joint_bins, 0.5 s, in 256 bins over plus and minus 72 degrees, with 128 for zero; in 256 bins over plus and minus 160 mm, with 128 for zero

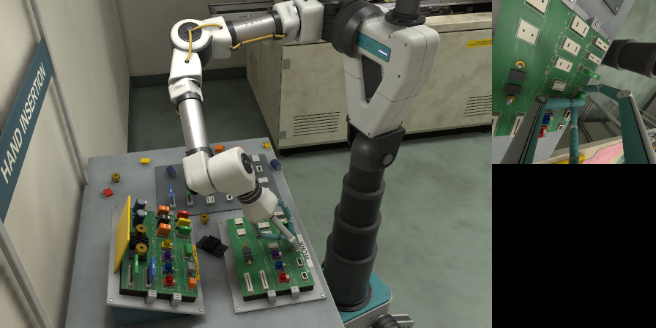R joints 89 12 -118 89 -60 63 84, 324 104 44, -45 13 -89, -83 32 46, 38, tips 0 18 187, 25 14 200, -25 14 200. Torso joints 435. Base. Camera 758 748 892, -35 -71 -61, -89 45 -1

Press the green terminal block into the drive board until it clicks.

127 128 127 127 127 127 127 37 128 120 133 128 128 128 128 128 128 128 128 128 128
